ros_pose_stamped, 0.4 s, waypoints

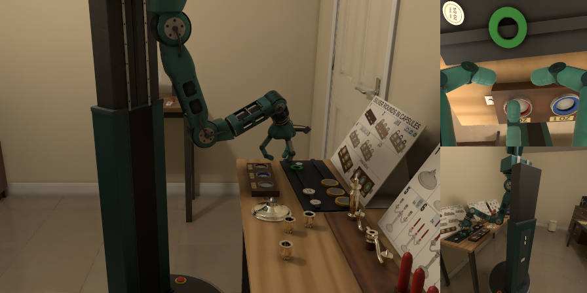R 281 352 46, 0 0 -100, 3 -100 0, 47, tips 0 -32 136, 28 16 137, -27 16 137. Base. Camera 968 -994 602, -55 77 -32, 81 58 0
pose: {position: {x: 0.2805, y: 0.3517, z: 0.0459}, orientation: {x: 1.000, y: 0.014, z: -0.002, w: 0.000}}
gripper: {position: 0.0468}
thumb: {thumb_x: 0.0000, thumb_y: -0.0319, thumb_z: 0.1363}
index: {index_x: 0.0276, index_y: 0.0159, index_z: 0.1366}
middle: {middle_x: -0.0271, middle_y: 0.0157, middle_z: 0.1365}
base: {forward: 0.0000, left: 0.0000, turn_left: 0.000}

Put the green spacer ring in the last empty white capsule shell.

pose: {position: {x: 0.3290, y: 0.3891, z: 0.0299}, orientation: {x: 1.000, y: -0.002, z: -0.002, w: 0.000}}
gripper: {position: 0.0469}
thumb: {thumb_x: 0.0000, thumb_y: -0.0321, thumb_z: 0.1364}
index: {index_x: 0.0276, index_y: 0.0162, index_z: 0.1365}
middle: {middle_x: -0.0265, middle_y: 0.0154, middle_z: 0.1364}
